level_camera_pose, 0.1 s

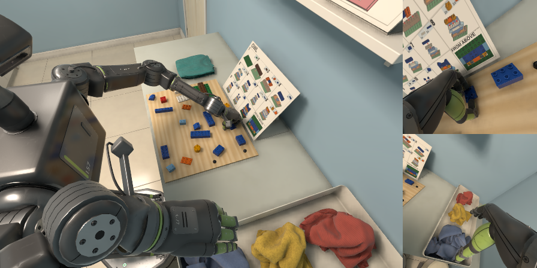R -21 406 85, 0 100 0, 99 0 16, 96, tips 15 -12 123, 21 106 124, 4 106 125, -13 107 122, -28 104 102. L 131 816 646, 0 100 0, -89 0 -46, 15, tips 17 -25 106, 17 -68 107, 7 -43 72, -10 -40 64, -21 -39 58. Base. Camera 820, -2 80 60, 100 3 0
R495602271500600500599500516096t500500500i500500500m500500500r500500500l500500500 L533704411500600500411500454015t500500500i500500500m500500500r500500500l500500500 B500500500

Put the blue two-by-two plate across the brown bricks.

L532704411500600500411500454000t501487496i502512495m500500497r500500497l501500498
